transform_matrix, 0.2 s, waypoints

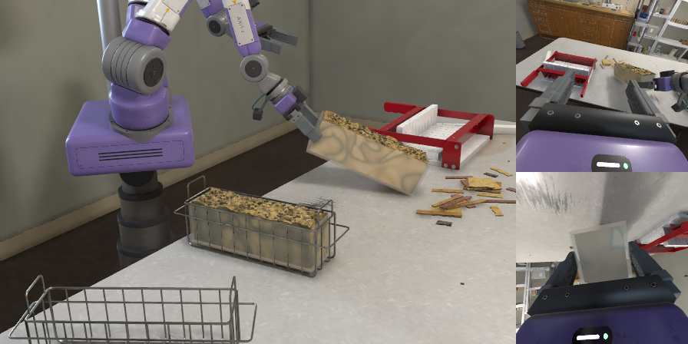R 464 -134 160, 66 -19 -73, 28 96 0, 90. L 445 178 330, 78 -58 -25, -61 -79 -6, 94. Camera 122 -1645 629, 12 93 -35, 99 -14 -4
right matrix: -0.698 0.282 0.658 0.464 0.205 0.959 -0.194 -0.134 -0.686 -0.001 -0.728 0.160; gripper: 0.090
left matrix: 0.165 -0.607 0.778 0.445 -0.199 -0.793 -0.576 0.178 0.966 -0.060 -0.251 0.330; gripper: 0.094

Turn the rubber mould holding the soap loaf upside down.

right matrix: -0.741 0.291 0.605 0.496 0.220 0.957 -0.191 -0.143 -0.635 -0.009 -0.773 0.204; gripper: 0.080
left matrix: 0.165 -0.606 0.778 0.444 -0.199 -0.793 -0.575 0.179 0.966 -0.060 -0.251 0.330
